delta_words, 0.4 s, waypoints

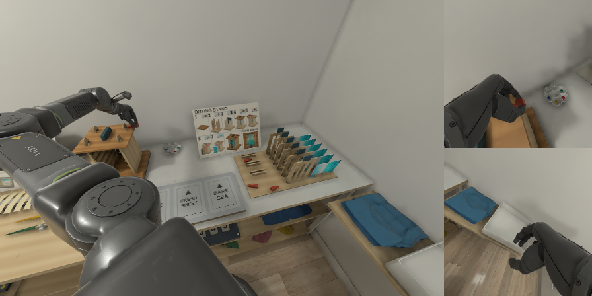R 522 409 -9, 0 100 0, 98 0 18, 34, tips 14 22 125, 23 71 125, 6 71 126, -10 40 66, -21 39 60. L -444 415 650, 17 98 5, 20 1 -98, 5, tips 15 -33 124, 16 -61 125, 6 -45 63, -10 -43 56, -22 -42 51. Base. Head 46 42. Camera 675, 0 67 75, 100 0 0

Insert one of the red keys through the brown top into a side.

R right 0 open 1t500500500i500500500m500500500r500500500l500500500 L left 4 down 3 near 2 tipnear 1 cw 1 close 5t501486496i502513496m500500500r500500500l500500500 B500500500 E499500
